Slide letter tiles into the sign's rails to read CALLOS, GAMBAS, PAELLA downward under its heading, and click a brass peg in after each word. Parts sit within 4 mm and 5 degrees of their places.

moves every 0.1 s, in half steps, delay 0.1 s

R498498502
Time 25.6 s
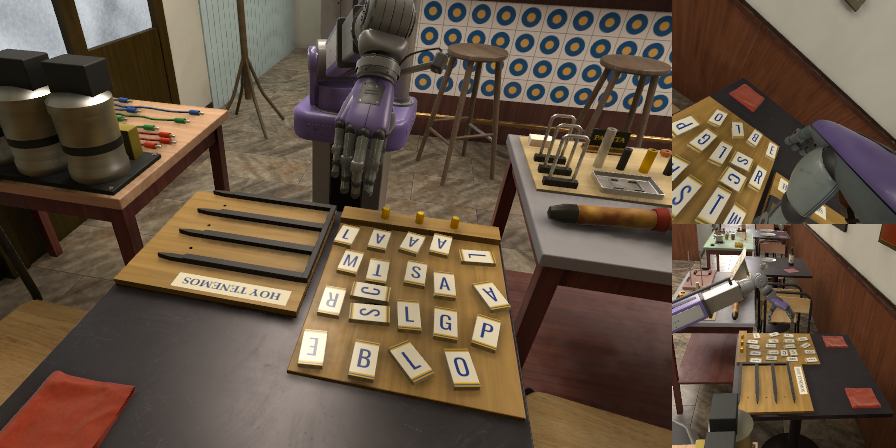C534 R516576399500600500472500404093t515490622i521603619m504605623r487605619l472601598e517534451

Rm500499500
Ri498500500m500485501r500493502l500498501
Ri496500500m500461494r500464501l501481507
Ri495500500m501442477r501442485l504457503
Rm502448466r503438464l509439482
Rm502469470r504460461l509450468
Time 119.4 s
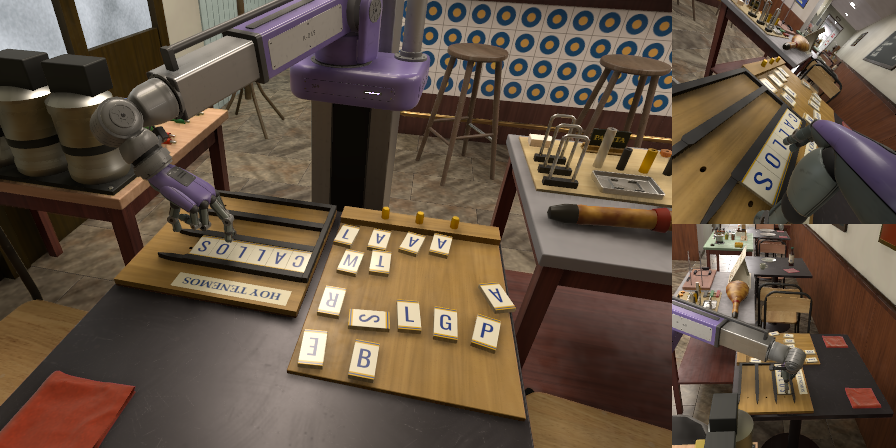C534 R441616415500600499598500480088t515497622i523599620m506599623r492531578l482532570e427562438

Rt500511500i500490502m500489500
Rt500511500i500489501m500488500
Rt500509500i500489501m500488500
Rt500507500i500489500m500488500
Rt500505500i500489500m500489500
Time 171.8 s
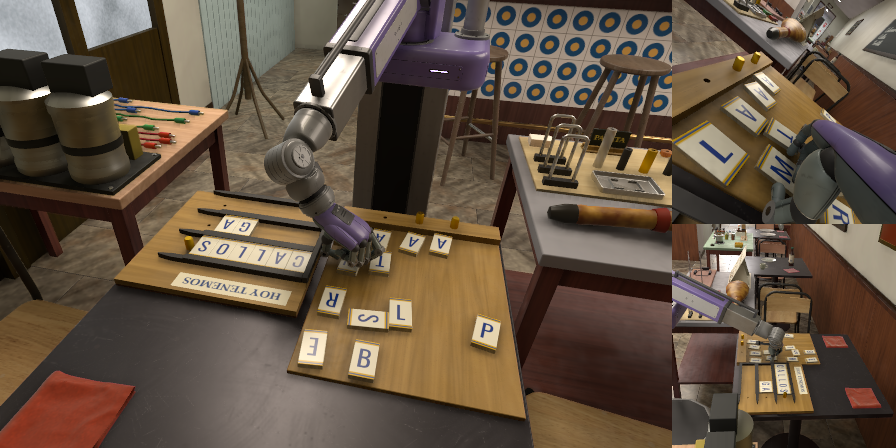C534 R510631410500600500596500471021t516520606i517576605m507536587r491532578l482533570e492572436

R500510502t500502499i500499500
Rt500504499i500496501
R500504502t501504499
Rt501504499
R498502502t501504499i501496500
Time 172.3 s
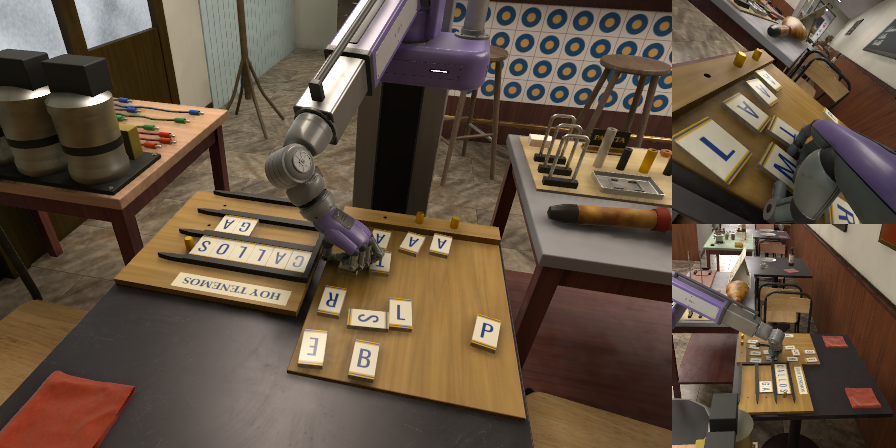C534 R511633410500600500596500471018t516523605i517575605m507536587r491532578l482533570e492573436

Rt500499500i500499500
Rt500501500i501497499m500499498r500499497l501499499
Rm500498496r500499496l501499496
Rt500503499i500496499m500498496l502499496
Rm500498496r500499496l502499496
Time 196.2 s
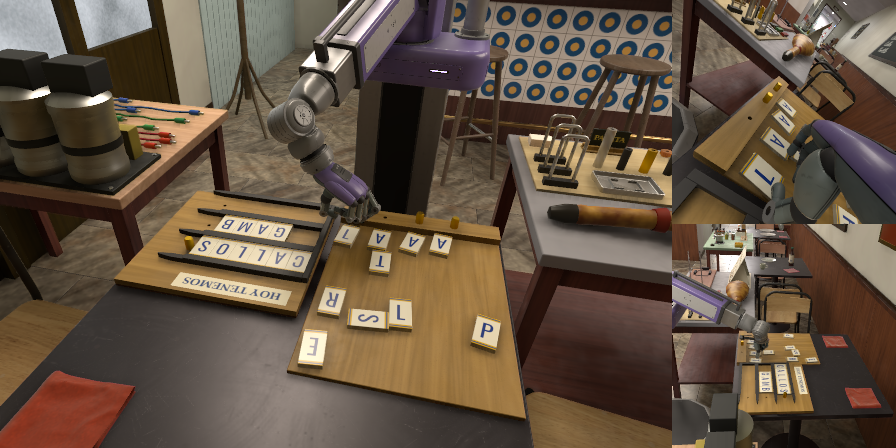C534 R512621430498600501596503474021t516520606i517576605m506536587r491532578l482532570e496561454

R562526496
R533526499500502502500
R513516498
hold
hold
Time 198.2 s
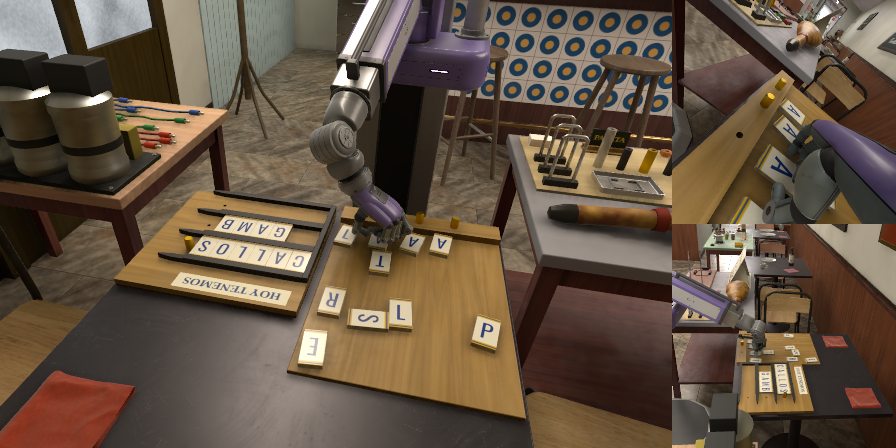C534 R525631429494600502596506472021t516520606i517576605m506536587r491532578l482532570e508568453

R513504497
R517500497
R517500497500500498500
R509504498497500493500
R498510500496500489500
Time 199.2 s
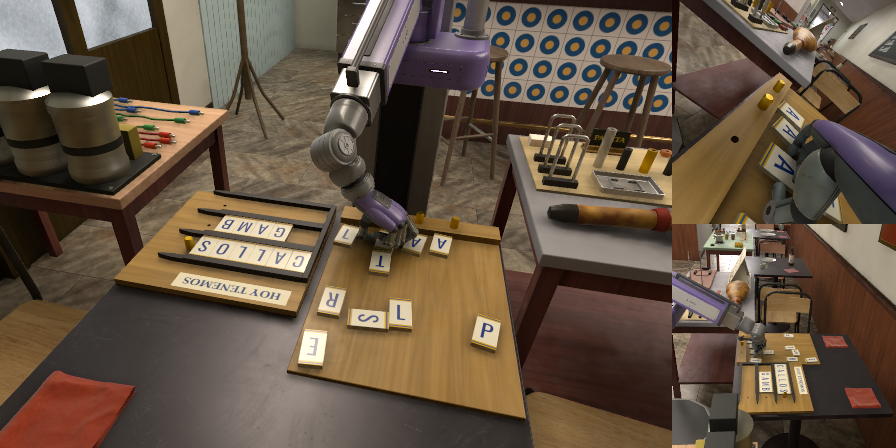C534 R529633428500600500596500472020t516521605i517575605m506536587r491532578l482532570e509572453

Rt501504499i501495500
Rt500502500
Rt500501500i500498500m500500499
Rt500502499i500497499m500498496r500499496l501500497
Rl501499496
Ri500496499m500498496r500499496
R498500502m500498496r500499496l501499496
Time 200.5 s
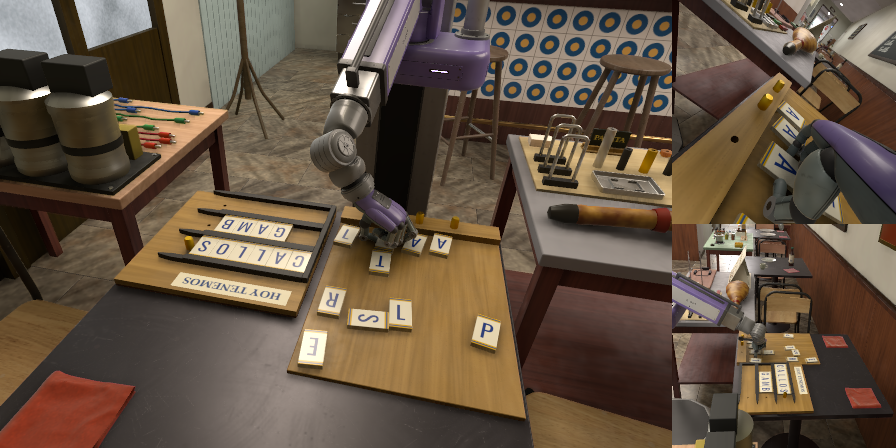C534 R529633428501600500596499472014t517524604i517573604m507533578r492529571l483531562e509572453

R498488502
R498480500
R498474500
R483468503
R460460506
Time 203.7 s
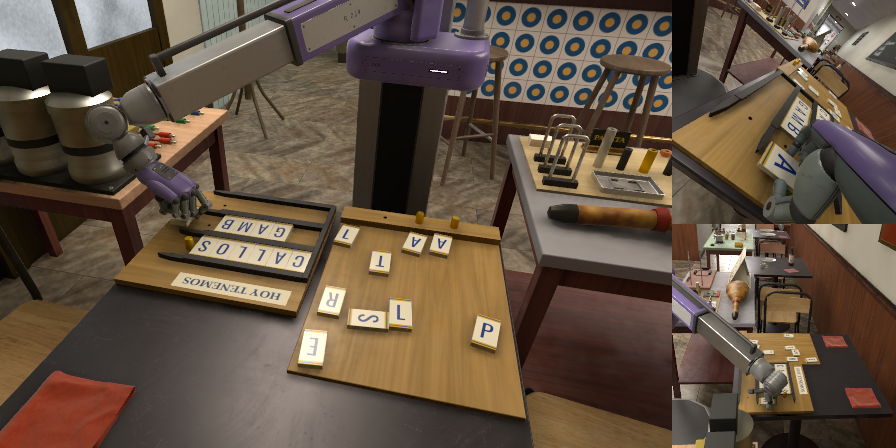C534 R425627439500600500598500479014t517524604i517573605m507533577r492530569l483531561e417569455

R502510502498496500500
R502514502
R502512502m500500499
R504506501t500501500i500499500r500500499
R506500499t500499500i500501500m500500501r500500501
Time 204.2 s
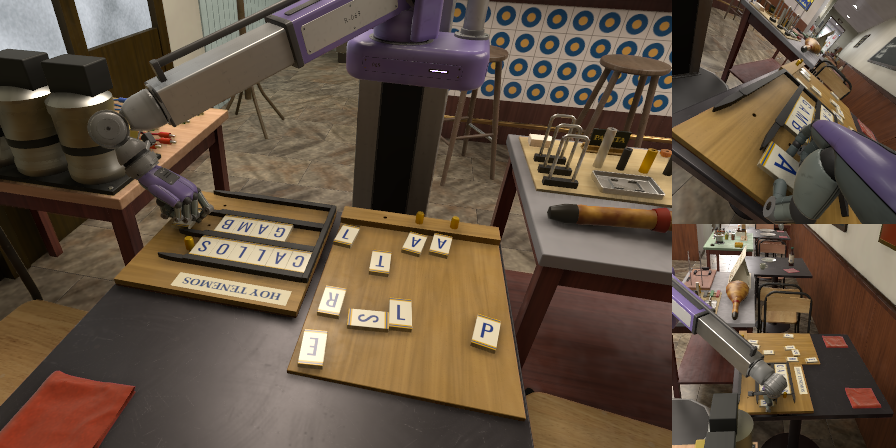C534 R425630439501600500598499480014t517524604i517573605m507533576r492530569l483531561e417572455

R513498498m500500501r499500500
R516496499t500499500i500501500r500500499
R519494498498500489500t500499501i500501500r500500499
R521492496496500481500t500498501i500502500
R524492495495502474500
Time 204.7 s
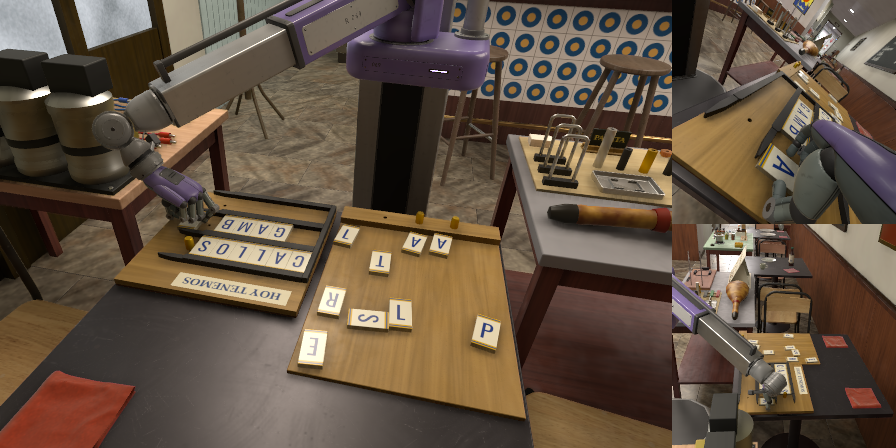C534 R429629438505600499598495480016t517522605i517574605m507533577r492530569l483531561e419572454

R527494495495502474500
R547496491
R566498487499500494500
R572496486
R564498488
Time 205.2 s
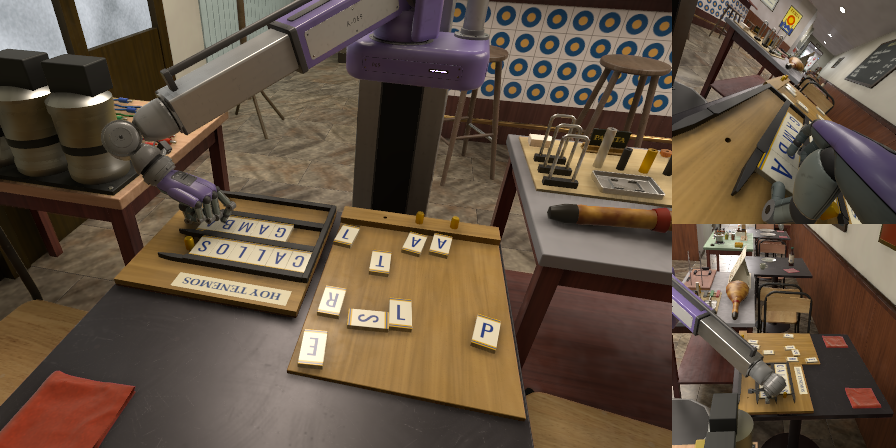C534 R441628435519598496596481480019t517521605i517576605m507533577r492530569l483531561e422576454

R540498494
Rt499500500
hold
hold
R504482499498502500500t500499500m500501504r500501503l500500502
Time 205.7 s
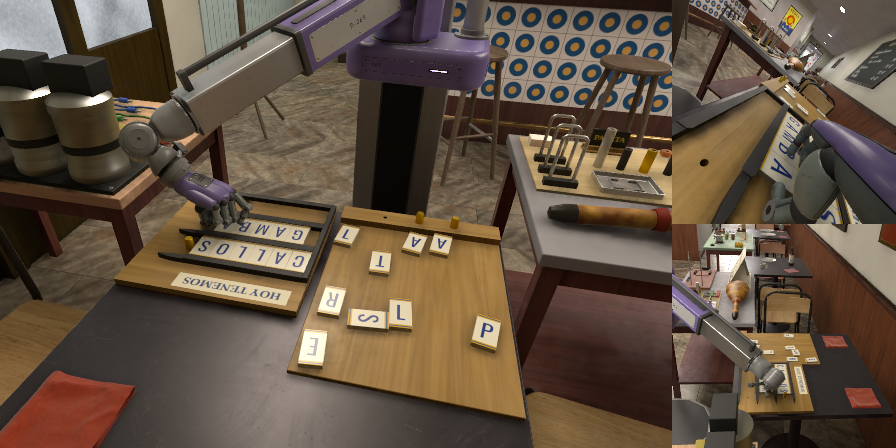C534 R448628434519598496596481480019t516521605i517576605m507533577r492530569l483531561e430575453

R509466494500506500500m499502507
R529462477500516502500r499501504l500500502
R549468461501528504500m499502505r499501503l500500502
R563478450501536504500m500502503r499501505l500502507
R566488446501540504500m500502503
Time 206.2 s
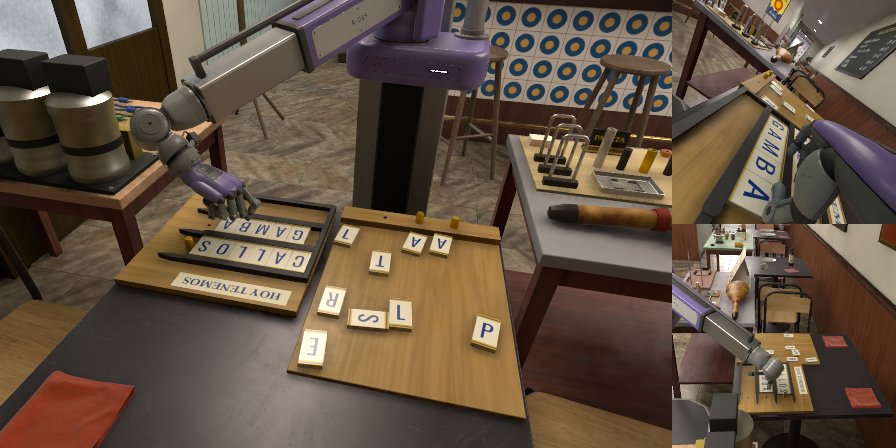C534 R455621428516599494593483466021t516520605i517576605m506535584r491531574l482531564e436569453

R566494446501542504500m500501502l500501502
R566498446501540504500r500500501l500501502
R568498444501540504500l500500502
R568500444501540504500
R568498444502542502500
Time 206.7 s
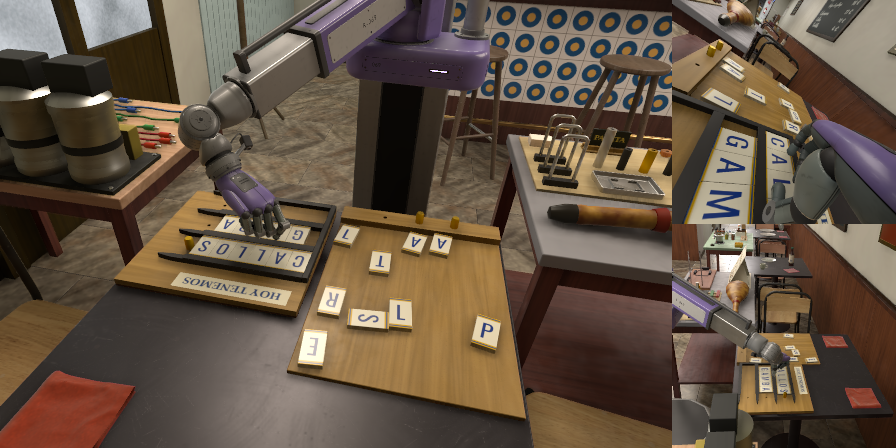C534 R472620414510599492575488436021t516520605i517576605m506536587r491532578l482532569e457566451

R566498444504542503500l500500501
R566498444503540505500
R566498446503540505500
R568498444502540502500
R566498444502542502500
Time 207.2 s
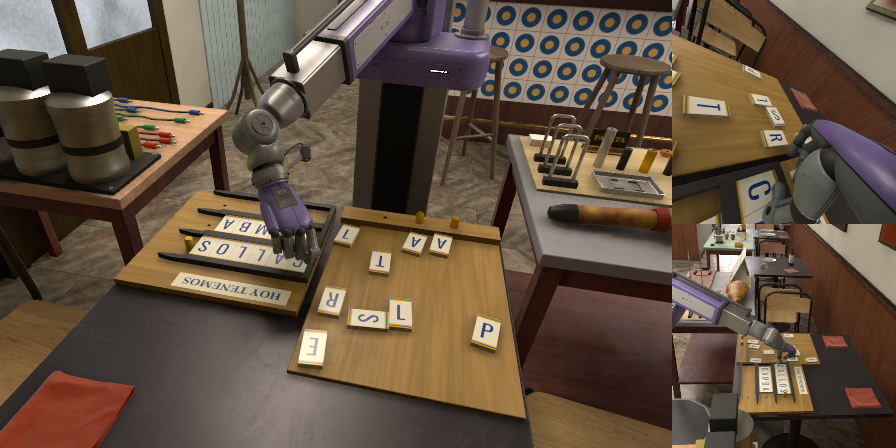C534 R489620399504600494548493413021t516520605i517576605m506536587r491532578l482532570e480564446

R567500442504542503500
R566500444504540503500
R566500444504540501500
R564502444504540501500
R562512445504538501500
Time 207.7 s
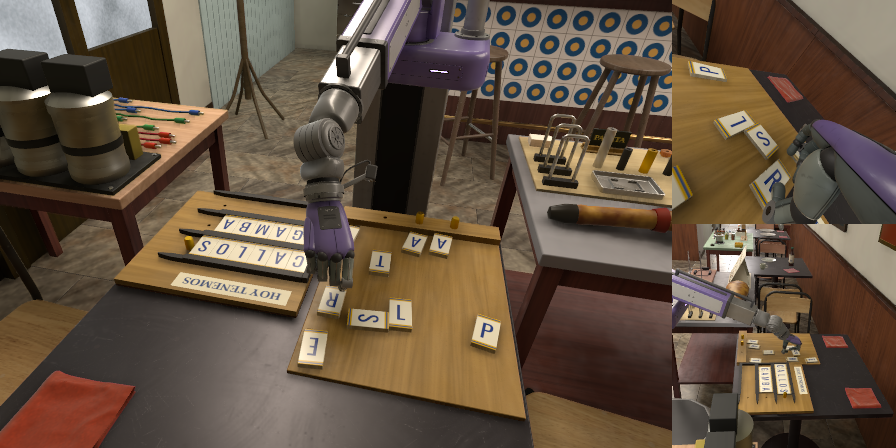C534 R506620384501600498513497401021t516520605i517576605m506536587r491532578l482532570e503563437

R557520452502534500500
R542526466502524500500
R522526482500514500500
R509518494500508500500
hold
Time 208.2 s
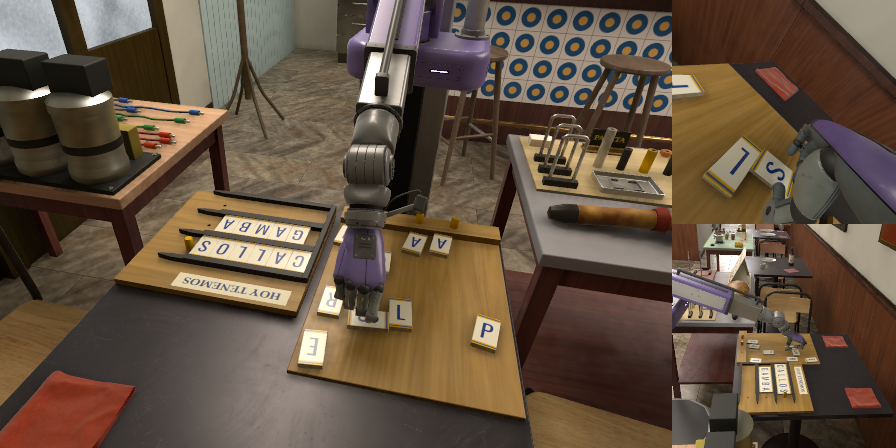C534 R516626375500600500491500400021t516520605i517576605m506536587r491532578l482532570e519567426

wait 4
R498498502
hold
hold
hold
R498504500
R496512499
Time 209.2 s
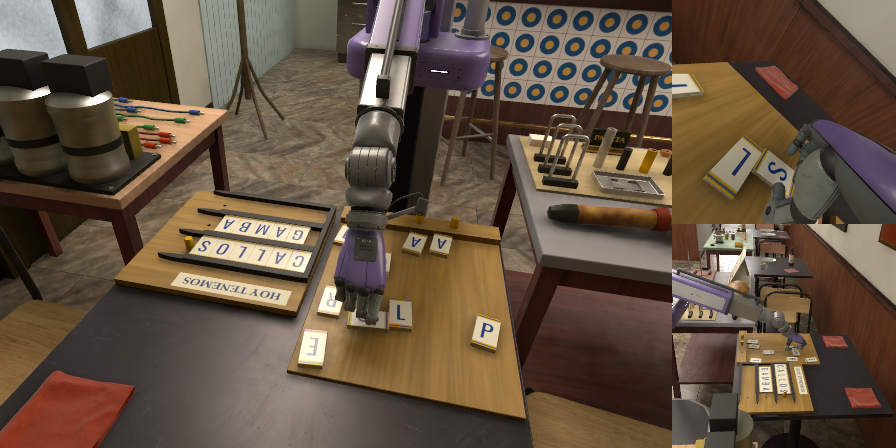C534 R517627375500600500490500400021t516520605i517576605m506536587r491532578l482532570e520568426

R496516499
R498516500
R498518502
R500518502
R500516502
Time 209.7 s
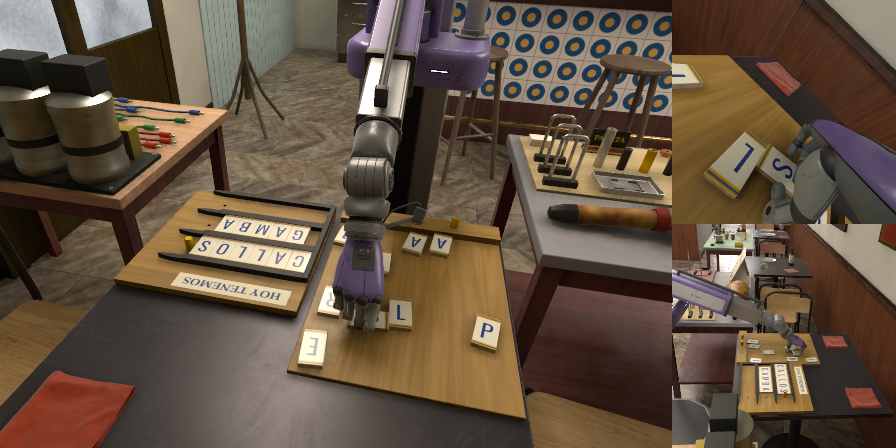C534 R516631375500600500490500400021t516520605i517576605m506536587r491532578l482532570e519571426

R500510502
hold
R500504502500500498500t501503499i500497500
Rt501504499i500496501
Rt501504499
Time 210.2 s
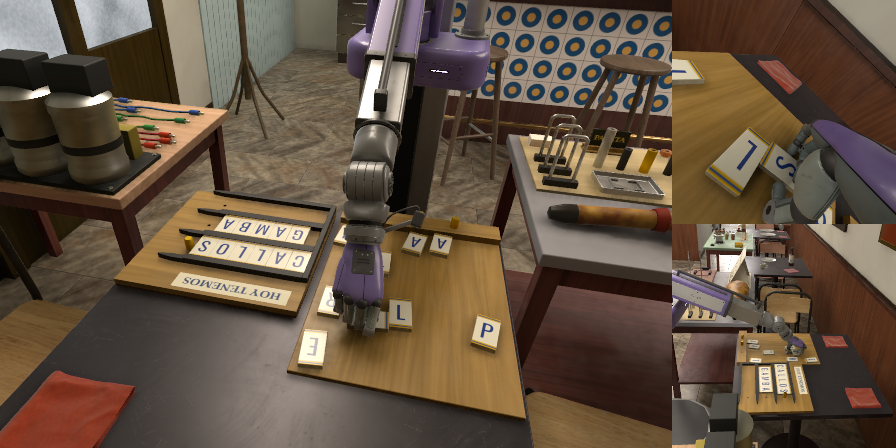C534 R516633374501600500490500400020t517521605i517576605m506536587r491532578l482532570e519573425

R500502502t500504499i500496500
Ri500495500
Rt500499500i500499500
Rt500501499i500497499m500499498r500499497l501500499
Rm500498496r501499496l501499497
Rt500503499m500498496l502499496
Ri500497500m500498496r500499496l501499496
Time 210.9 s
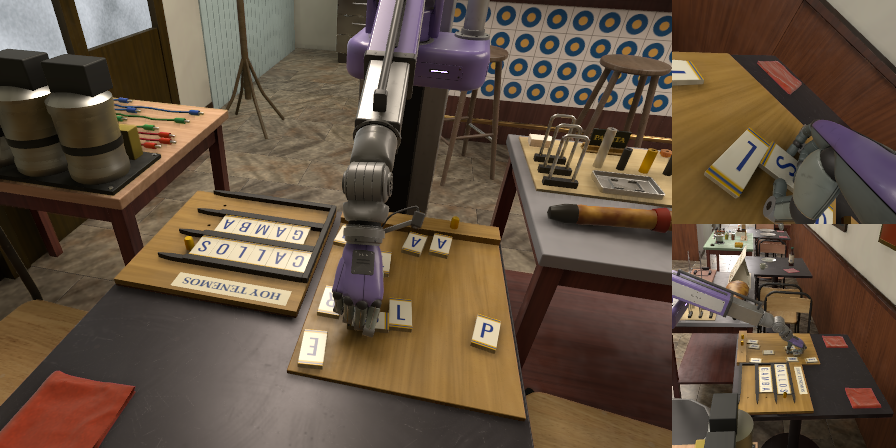C534 R516633374501600499490499400016t517524604i517574604m506535585r491531577l482532568e519573426

R500500502m500498496r500499496l501500497
Rm500499496r500499496l501500497
Rm501499496r500499496
Rr500499496l500500498
Rm500500497l500500499
R499496504
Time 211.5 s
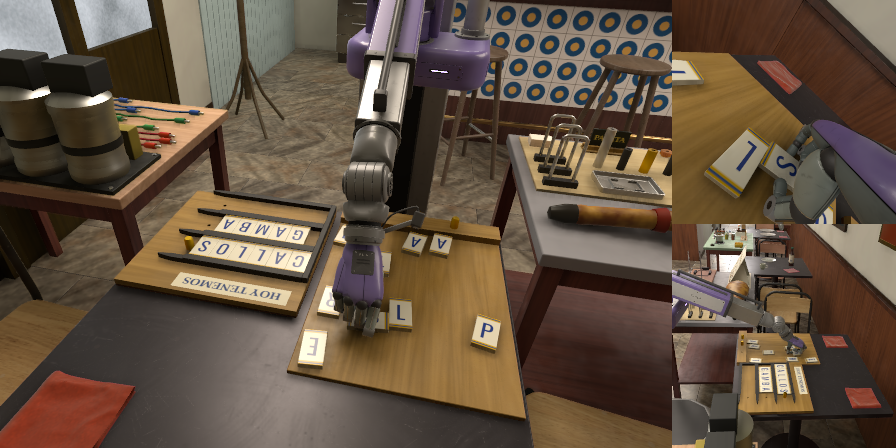C534 R516633374501600500490500400014t517524604i517574604m507532577r492529570l483531562e519573425

R499488504r500500497
R498478502
R498472502
R488466510500506500500
R471458521500516500500
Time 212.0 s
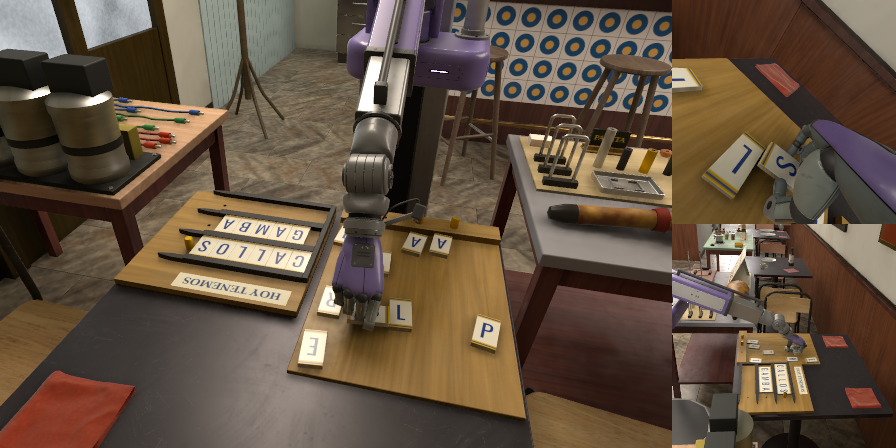C534 R516629375501600500490500400014t517524604i517574605m506533576r492529569l483531561e519570426

R452456535500526500500
R436464546500534500500
R428478553500538500500
R423488556502540500500
R425496556502540502500
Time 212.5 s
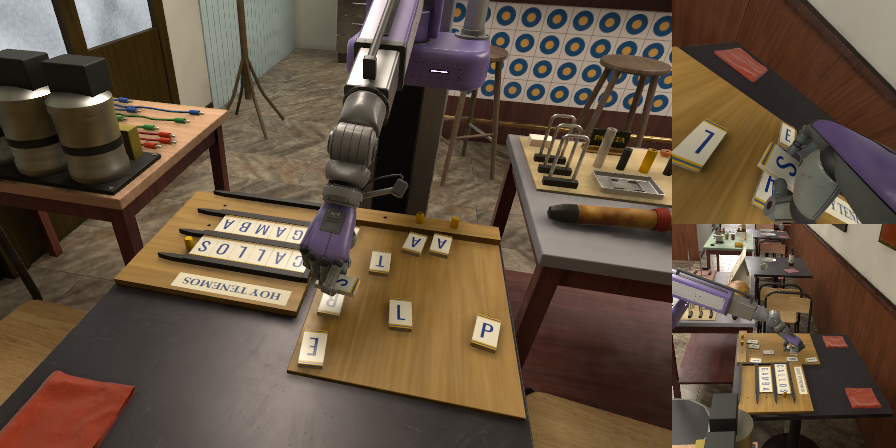C534 R502621385501600500464500407014t517524604i517574605m506533576r492529569l483531561e514562434

R423498556502540502500
R426498554500540502500
R423500556500540500500
R426500554502540500500
R424500554502540500500
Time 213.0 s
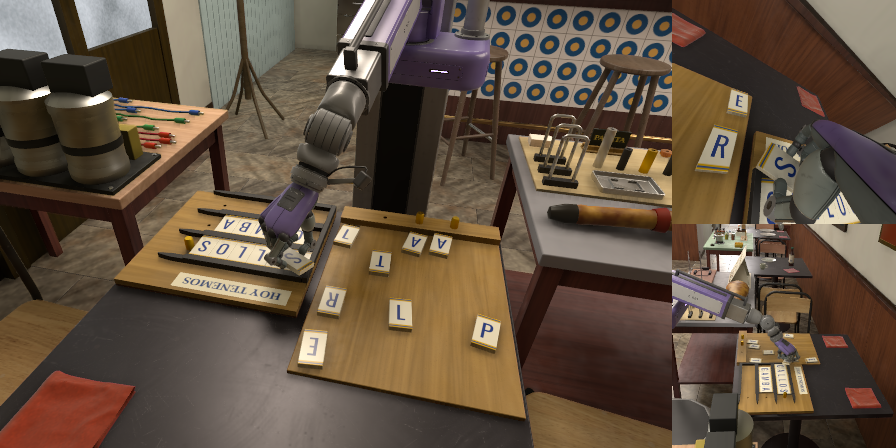C534 R482620399501600499434500425014t517524604i517573605m506533576r492529569l483531561e506561444

R423500556502540502500
R423500556502540502500
R426500554502540502500
R426500554502542500500
R425502556500542500500
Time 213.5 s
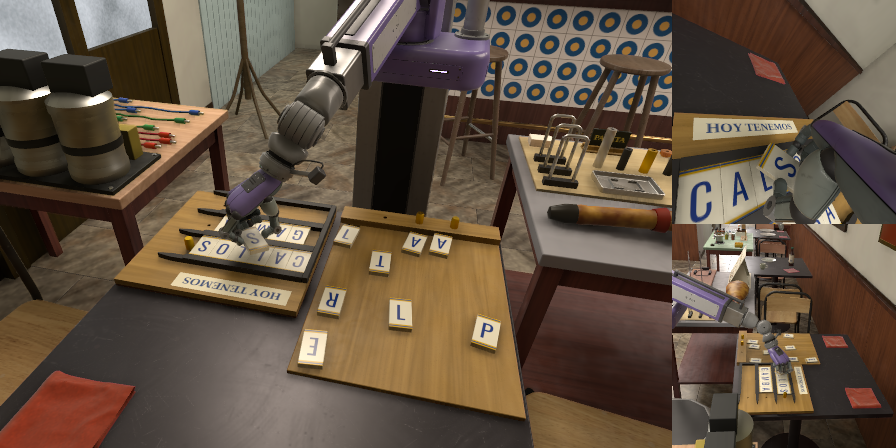C534 R463620413501600500412501453014t517524604i517573605m506533576r492529569l483531561e497561450

R426500554500540502500t501503500i500497499
R424500554502540502500
R424500554502540500500
R423502556502540500500
R425502556502540500500
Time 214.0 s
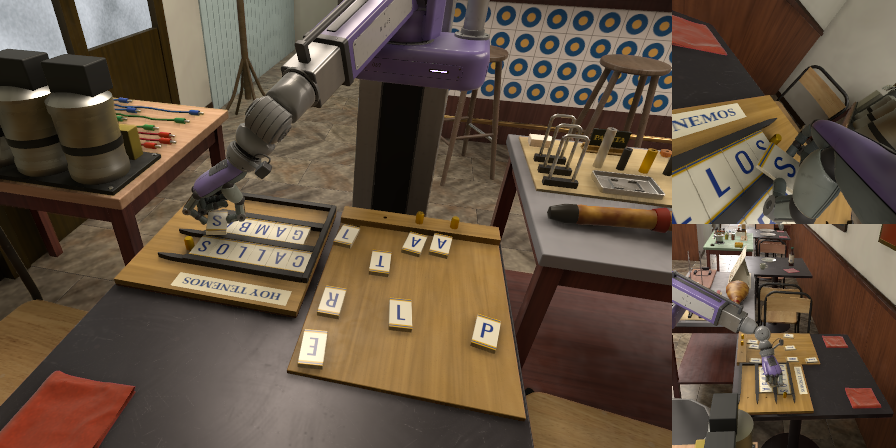C534 R444620427501600499401501487014t518525604i517573605m506533576r492529569l483531561e485562454

R428508553502540500500
R433516550502536502500
R443522541502530502500
R462526527502520500500
R481522514502512500500
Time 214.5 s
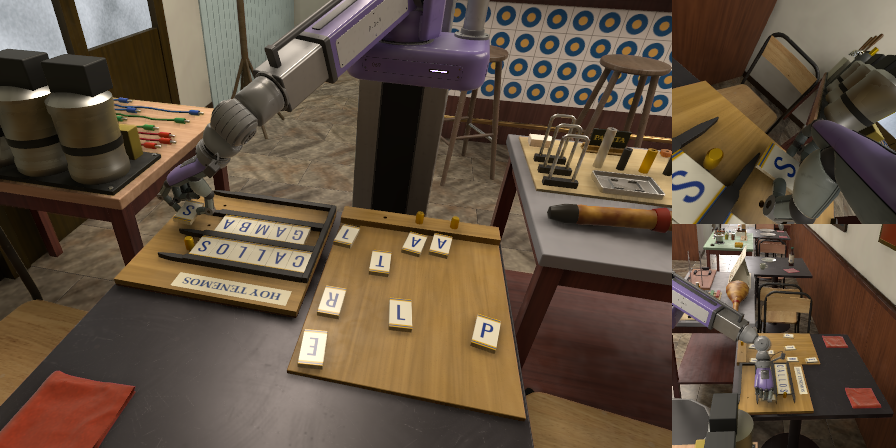C534 R427624439501600500402501518014t518525604i517573605m506533576r492529569l483531561e471564456

R493512505
hold
hold
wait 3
R502498500
hold
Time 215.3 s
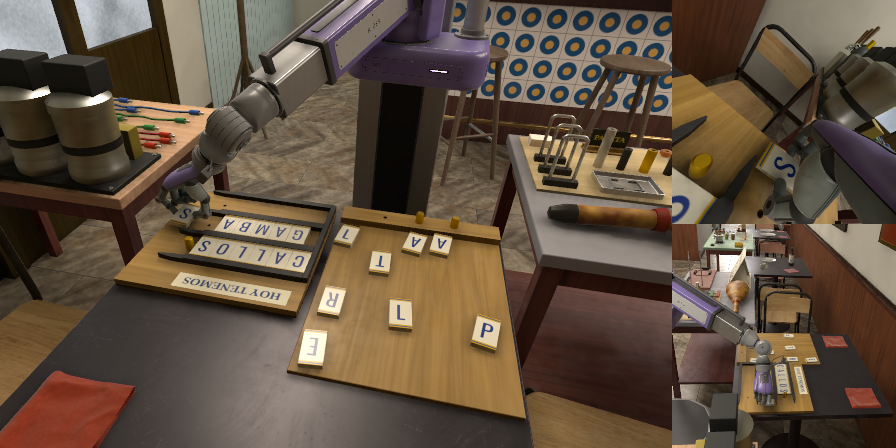C534 R426627440500600500402500521014t518525604i517573605m506533576r492529569l483531561e468567455

hold
hold
R502506500498500500500
R504514499
R502516500
R502514500
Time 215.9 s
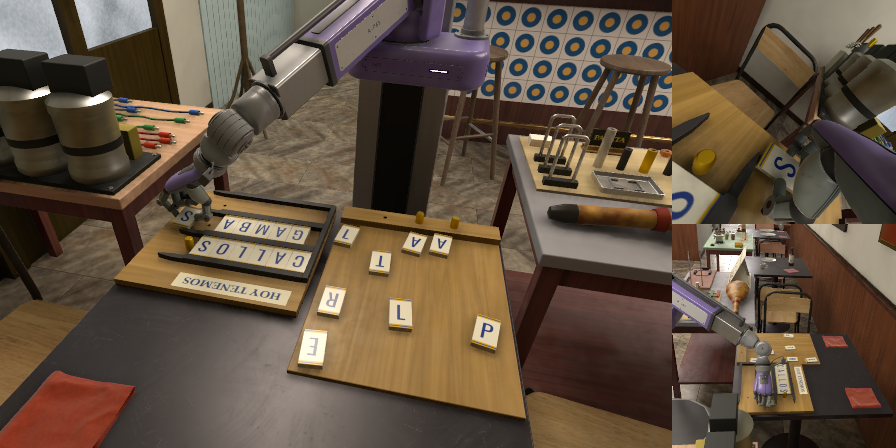C534 R426628440500600500402501521014t518525604i517573605m506533576r492529569l483531561e469568456

R504506501t500501500i500499500r500500499
R506502499t500500501i500501500r500500501l500500501
R511500498t500499501r499500500l499500500
R515500497t500498501i500501500r500500499l501500500
R519496498498498491500r500500499l501500500
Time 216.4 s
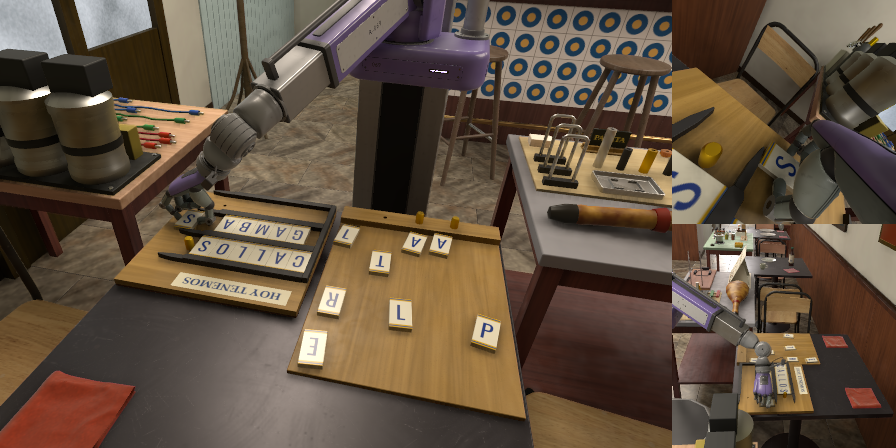C534 R428630439501600500402501521015t517524605i517575605m506533576r492529569l482531561e470570455

R521494496495500483500t500497501i500502500l501500500
R521492498496500479500
R525492497496500479500
R534494495
R544496493
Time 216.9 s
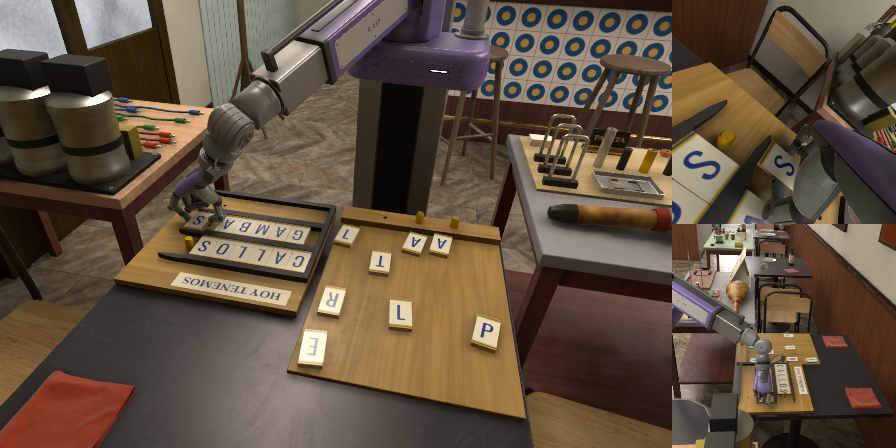C534 R434628438515599496403515520019t517521606i517577605m506533576r492529569l483531561e469566456

R547498491
R542498492
R536500493
R527500495
R515498497
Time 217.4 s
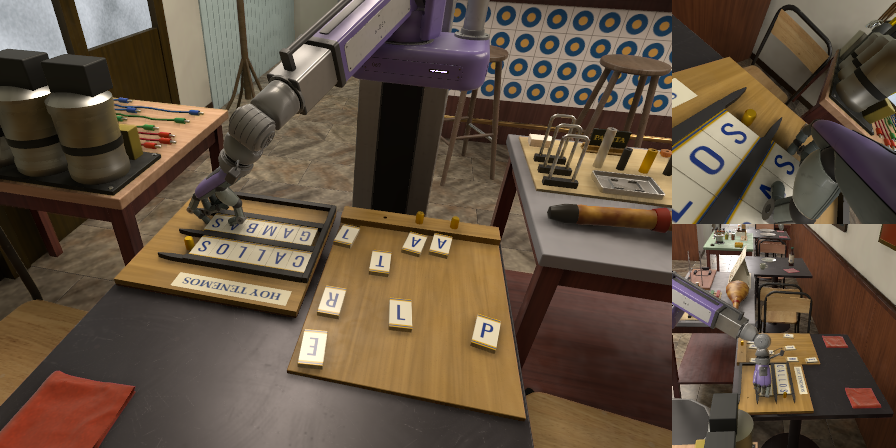C534 R445628436515599496403516521019t517521606i517578605m506533576r492529569l483531561e478565455

R506498499500500498500i500498499
hold
hold
R500482502500500502500
R500464500499500504500
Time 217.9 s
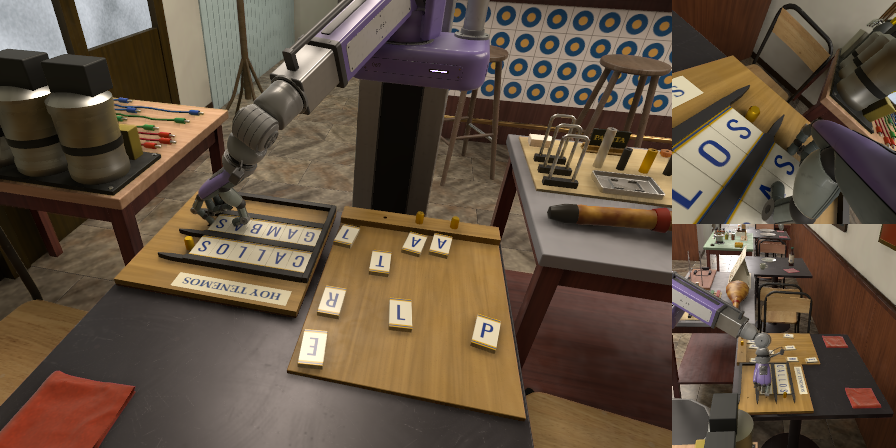C534 R446628436516599497403516521019t517521606i516577604m506533576r492529569l483531561e479565454

R502450500502500513500m500501502r500500502l500500502
R502450498504500521500t499499500i500500501m500502506r500501503
R502464498504500521500m500502508l500500502
R500482498503500515500m500502507r499501503l500500505
R500494500502500509500m500502505r499501506l500502507
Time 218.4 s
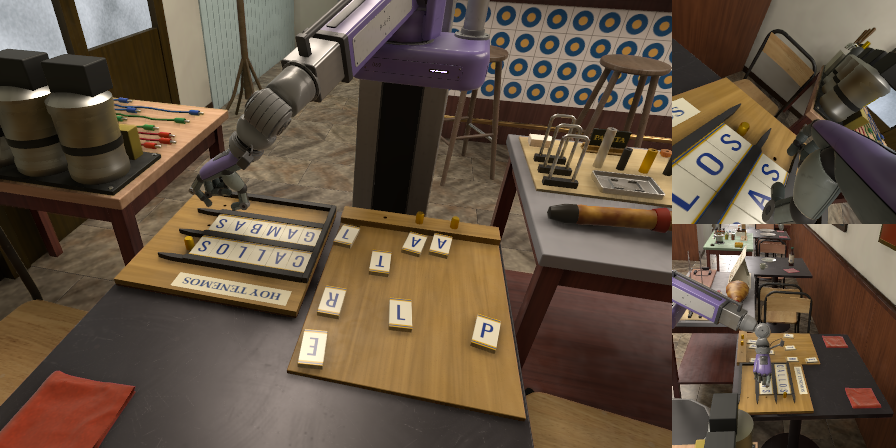C534 R446618435503600499402503521020t517520606i517576605m506535582r492530572l482530563e485559454

R500498500m500501503r499501503l500501504
Rm500501502r500501503l500501502
Rl500501502
hold
Rm500500501r500500501l500501502
R500500502l500500502
hold
R500500502l500500501
hold
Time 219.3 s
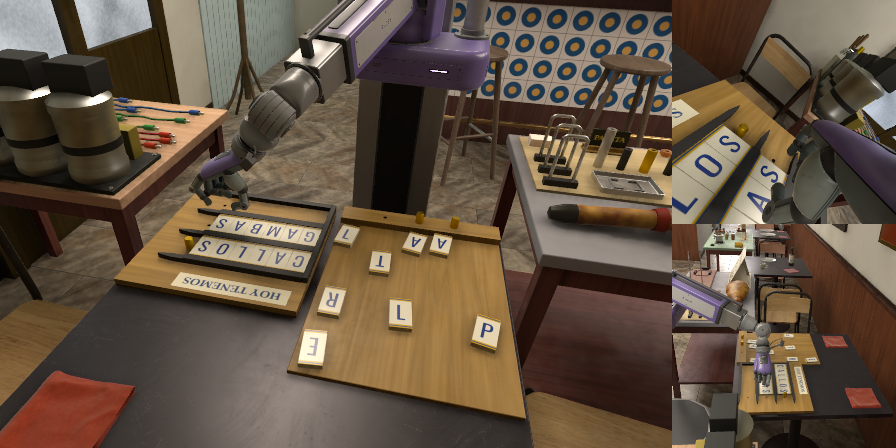C534 R446618435500600500402500521021t517520606i517576605m506536587r491531578l482532570e486559454

hold
Ri500501502
Rt501495506i500508509m499506511
Rt502486513i502518514m498524528
Rt501476515i504522512m499546534
Rt498475510i506518505m501555525
Rt499484504i506510500m502548510
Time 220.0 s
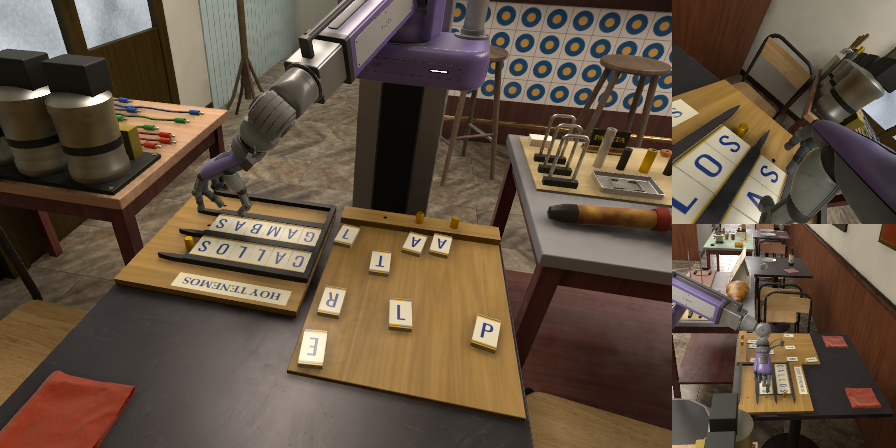C534 R446618435500600500402500521065t518502620i519596620m505567619r491531578l482532570e486559454

Rt499492501i504505499
Rt499497500
Rt498499500
R506494499t498504500i500497501m500496500
R521486496t499508500i500493502m500492500
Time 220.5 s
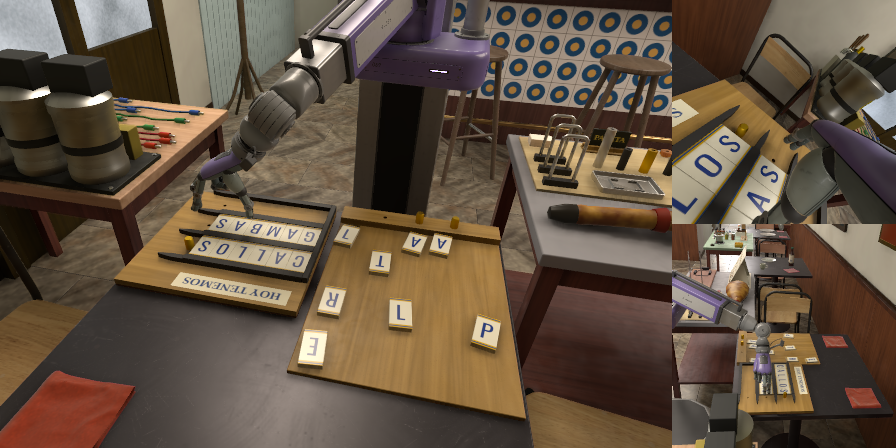C534 R446618435500600500402500521093t515490622i524604619m506605623r491531578l482532570e486559454

R545482489t500510500i500490503m500489500
R571482482500502500500t500510500i500491503m500489500
R592488478t500510500i500492502m500489500
R604494478t500511500i500492501m500489500
R610498480500502498500t500509500i500490501m500489500
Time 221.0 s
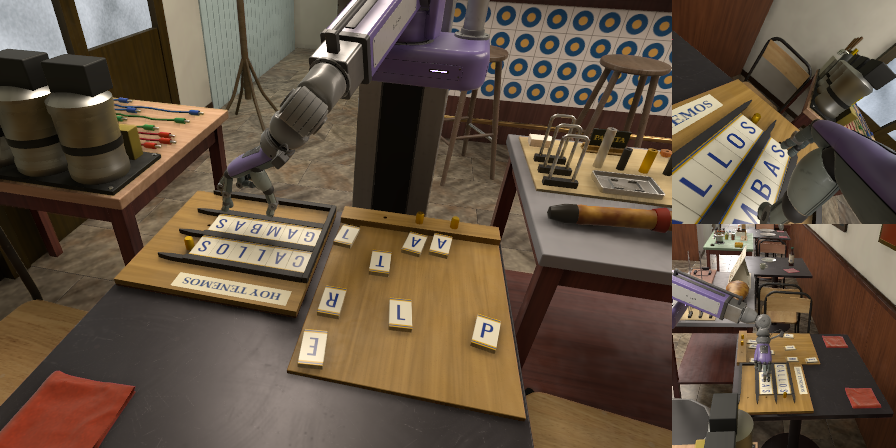C534 R462614431499600499402500522071t515505622i524591623m506589623r491531578l482532570e498556451

R614498482t500508499i500489500m500489499
R613500486500502498500t500506500i500489500m500489500
R612500490500502498500t500505500i500490500m500489500
R613500494t500506500i500490500m500490500
R613500498500502498500t500507500i500495500m500495500
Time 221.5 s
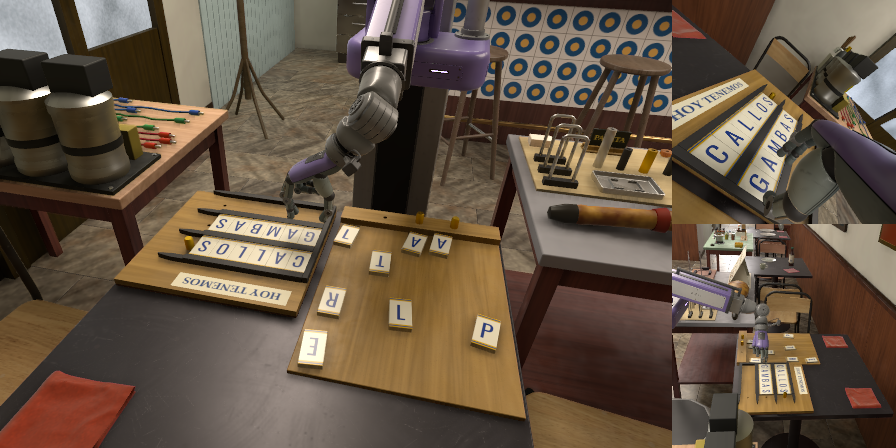C534 R492614427499600500403499523043t515516622i524575623m506572623r491531578l482532570e522556448

R613500505t500508500i500494500m500497500
R615498509500502498500t500508500i500496500
R613498515t500504500
R615500517500502498500t500505500
R612500521t500504498i500497499m500497499r500500498l501500500
